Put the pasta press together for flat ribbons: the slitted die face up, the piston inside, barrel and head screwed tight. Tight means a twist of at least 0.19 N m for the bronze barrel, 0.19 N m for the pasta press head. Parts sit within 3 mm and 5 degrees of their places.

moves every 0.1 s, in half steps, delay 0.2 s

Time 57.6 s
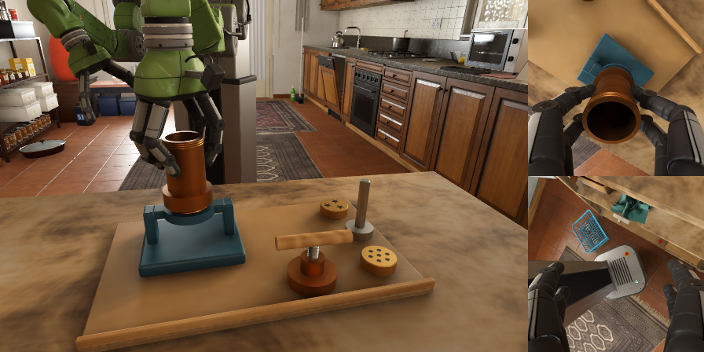C523 R406546460546588495431533436126t518426647i518574647m482574647r482426647e388516538 L468546361500600501433501426041t519524645i518468646m482471646r482521645e471504437

L502500502
hold
L498500504
hold
hold
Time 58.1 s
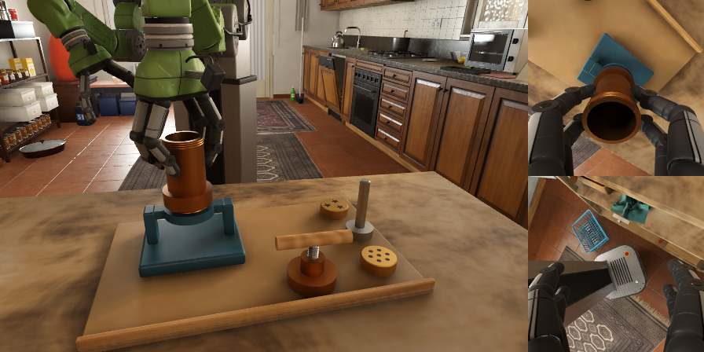C523 R406546460546588495431533436126t518426647i518574647m482574647r482426647e388516538 L468546361500600501433501426041t519525645i518468646m482472646r482521645e471504437

hold
L498498506
hold
hold
hold
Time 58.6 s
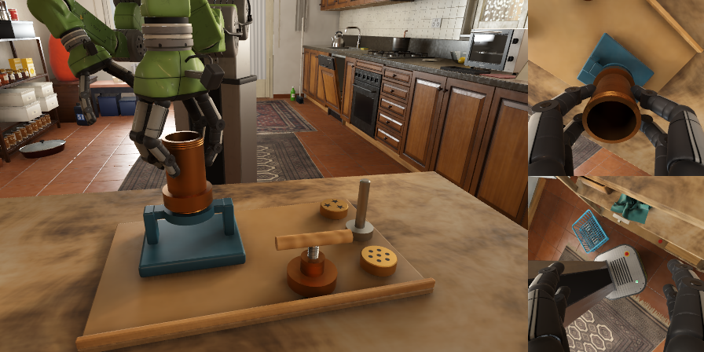C523 R406546460546588496431533436126t518426647i518574647m482574647r482426647e388516538 L468546361500600501433501426041t519525645i518467646m482472646r482521645e471504438

hold
L502498500498502500500t500490497i500518496m500517495r500487496
L506496498498504500500t500499500i500502500m500502500r500499500
L506496498t500501500i500499500m500499500r500501500
L506498498498492500500t500502500i500499500m500499500r500501500
L504498500498470500500t500502500i500499500m500499500r500502500
L502498502500446500500t500503500i500499500
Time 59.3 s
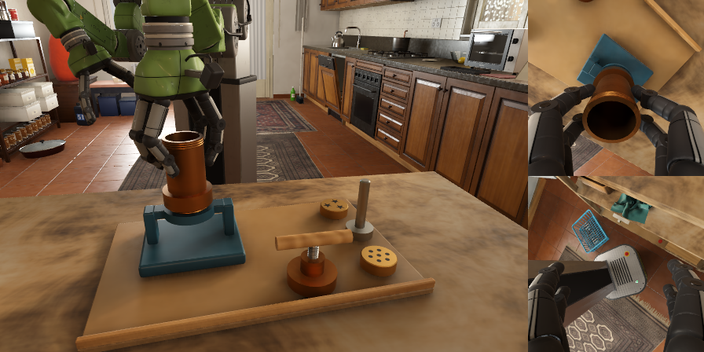C523 R406546461547588495431533436126t518426647i518574647m482574647r482426647e388516538 L468546361500600501432500427044t519526646i518466646m482469646r482522645e471504437

L498500506500420500500i500498500
L496500508500400500500m500503499r500500499
L494500508500392500500i500500499m500504499
L496500506500394500500i500502500m500503499
L498500506500410498500t500501500r500504501
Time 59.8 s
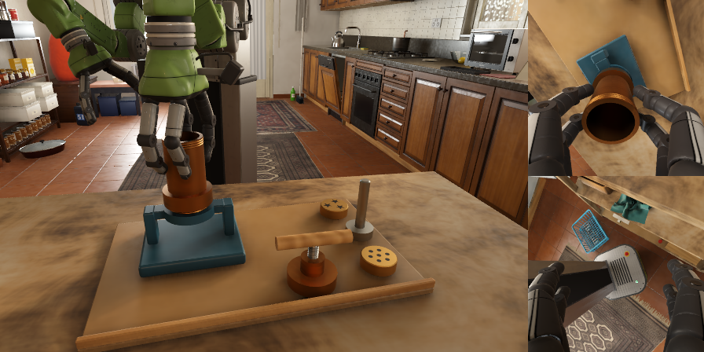C523 R406546460546588496431533436126t518426647i518574647m482574647r482426647e388516538 L468546360499600500484500401049t519529646i518464646m482466647r482525645e471501439

L500500506500434500500t500501500i500502500r500505501
L500500506500464500500t500501500r500504501
L500500506500488500500
Li500502500m500500501
hold
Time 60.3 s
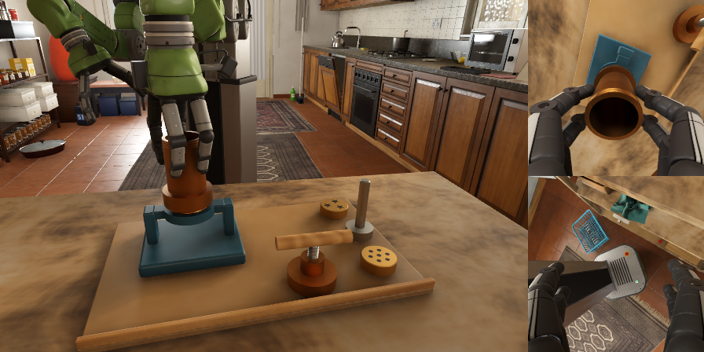C523 R406546460546588496431533436126t518426647i518574647m482574647r482426647e388516538 L468546360500600500554500416050t519531646i518465646m482469646r482529646e471497440

hold
hold
L500502506
Lt500499500
Li500502500
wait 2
L498500506500502500500t500501501i500500501m500505500r500497501
L498500506500508500500
L500500506500516500500m500505500
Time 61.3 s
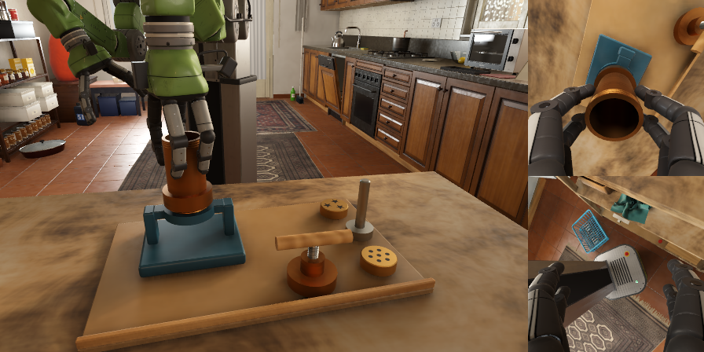C523 R406546460546588495431533436126t518426647i518574647m482574647r482426647e388516538 L468546360500600500553500415049t519531646i518466646m482469647r482529646e471497440

L500500506500522500500t500486497i500520495m500517495r500483495
L500500506500526500500t500473491i500539486m500535485r500466485
L500500506500526500500t500464484i500550474m500546473r500456474
L502500506498526500500t499469486i500546478m500540478r500463480
L502498506498528500500t499472489i500541482m500535482r500469484
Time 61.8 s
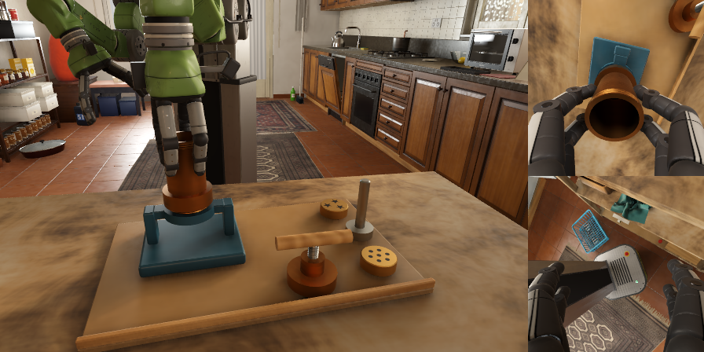C523 R406546460546588495431533436126t518426647i518574647m482574647r482426647e388516538 L468546361500600501537501407043t519528646i518469646m482477646r482520645e471498439

L502498504500528500500t498476491i500538485m500532485r500473487
L502498504500526500500t498477492i500535487m500530487r500475489
L502498504498526500500t499478493i500534488m500529488r500477490
L502498504498526500500t499479492i500533488m500528488
L504498504500526500500t499479493m500527489r500478491
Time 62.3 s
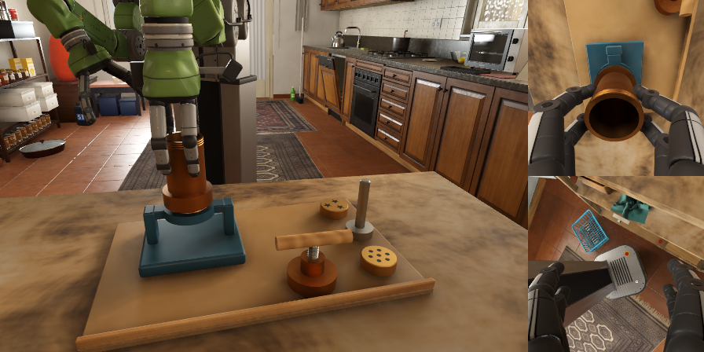C523 R406546460546588495431533436126t518426647i518574647m482574647r482426647e388516538 L467546361499600501513501401043t519528646i518469646m482477645r482520645e471499439

L504498502500526500500t499480493i500532489r500479491
L504498502498526498500i500531489m500526489
L504498502498528500500
L504498502500528500500
L504498500498526500500
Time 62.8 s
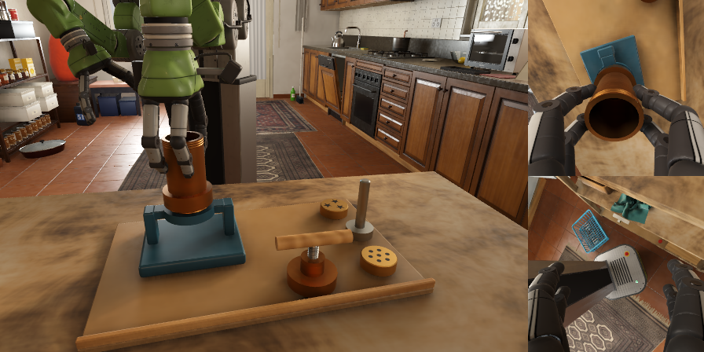C523 R406546460546588495431533436126t518426647i518574647m482574647r482426647e388516538 L467546361499600501485500401043t520528646i518468646m482476646r482520645e471501439

L504498500498526500500
L504498500498526500500
L504498500498526500500i501533488
L504498500498526500500
L504498498500526498500
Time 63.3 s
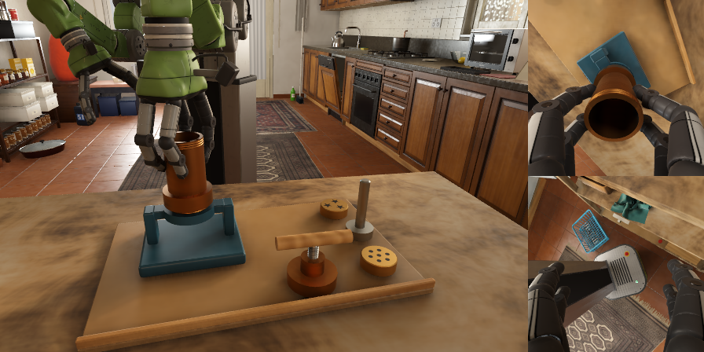C523 R406546461546588495431533436126t518426647i518574647m482574647r482426647e388516538 L467546361499600501464500407043t519527646i518468646m482476646r482520645e471502439

L504498498500528498500
L504498498498528500500
L504498498498526500500
L504498496498526500500
L504498496498524500500
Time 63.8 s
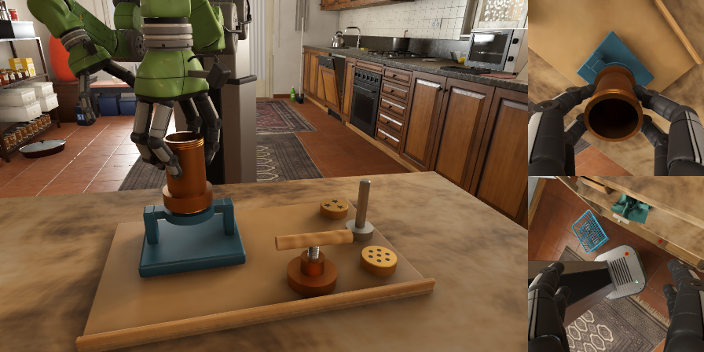C523 R406546461546588495431533436126t518426647i518574647m482574647r482426647e388516538 L467546362500600501442501419043t519527646i518468646m482476646r482520645e471503438

L504496496498516500500i500533489m500528489r500477490
hold
hold
L500502502500500500500
hold
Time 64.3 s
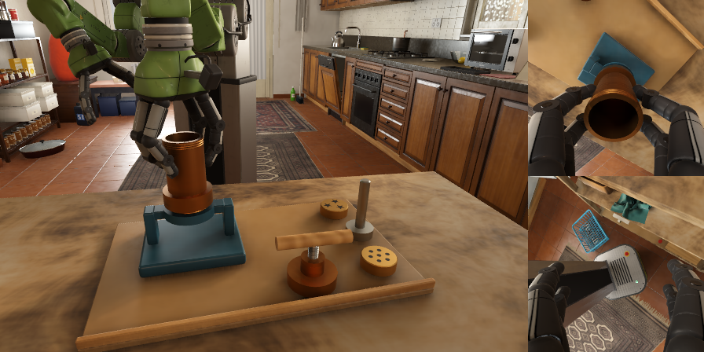C523 R406546461546588495431533436126t518426647i518574647m482574647r482426647e388516538 L467546362500600501431501428043t519527646i518468646m482476646r482520645e471504438

hold
hold
L500500504
hold
hold
hold
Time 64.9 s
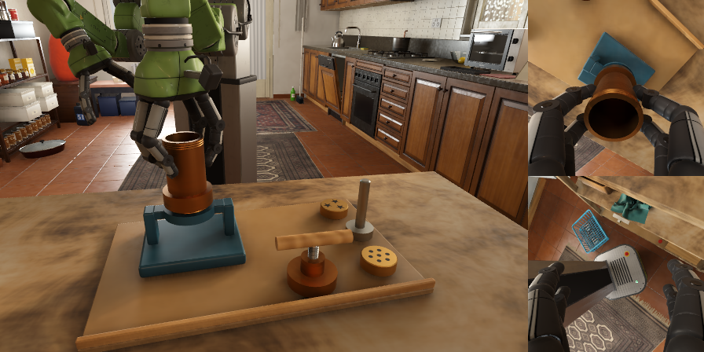C523 R406546460546588495431533436126t518426647i518574647m482574647r482426647e388516538 L467546362500600501431501428043t519528646i518468646m482476646r482520645e471504438

L500498506
hold
hold
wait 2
L502498500498502500500t499488497i500519495m500515495r500486495
L502498494498504500500t500499500i500502500m500502500r500499500
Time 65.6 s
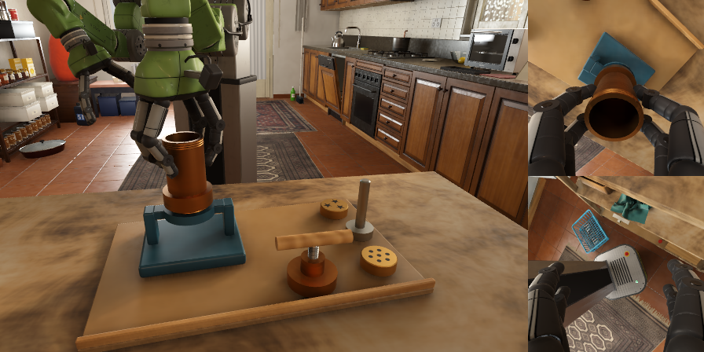C523 R406546460546588495431533436126t518426647i518574647m482574647r482426647e388516538 L467546362500600501431501428043t520528646i518468646m482477646r482520645e471504439

Lt500501500i500499500m500499500r500501500
L504498496498492500500t500502500i500499500r500502500
L504498498498470500500t500503500m500500499r500502500
L502500500500446500500t500503500i500499500m500500499r500502500
L500500504500420500500t500501500
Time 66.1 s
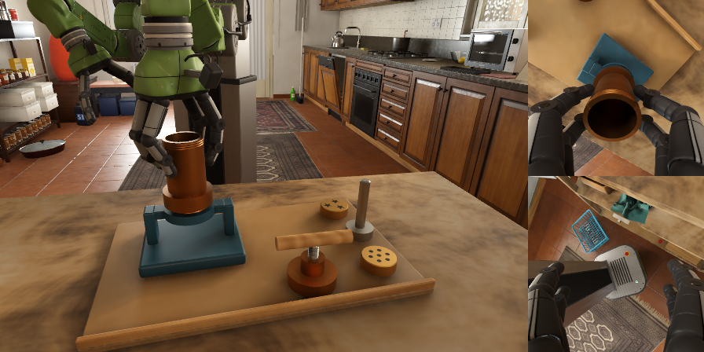C523 R406546461546588495431533436126t518426647i518574647m482574647r482426647e388516538 L467546361500600500434500425048t519529646i518465647m482472646r482522645e471504438

L498498508498400500500m500504500
L498498508498390500500m500505500
L498498508500392500500i500502500m500505499
L500500508500410500500i500503500m500502499r500499499
L500502506500434500500
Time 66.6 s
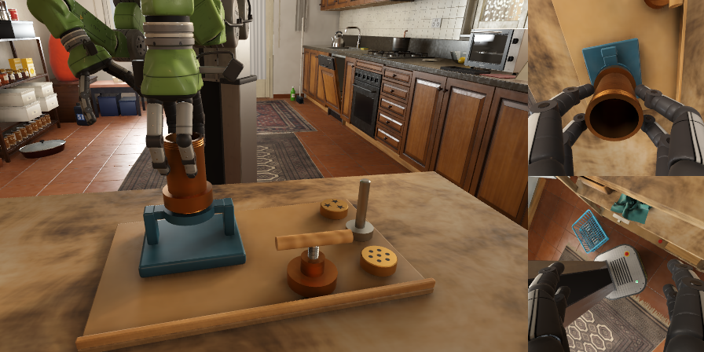C523 R406546460546588496431533436126t518426647i518574647m482574647r482426647e388516538 L468546361500600500512500401051t519531646i518464647m482472646r482524645e471500440

L500502506500464500500m500499500
L500500508500488500500t500498500
Li500501500
Lt500497500r500498500
Lt499500500i500503500m500500501r500503502
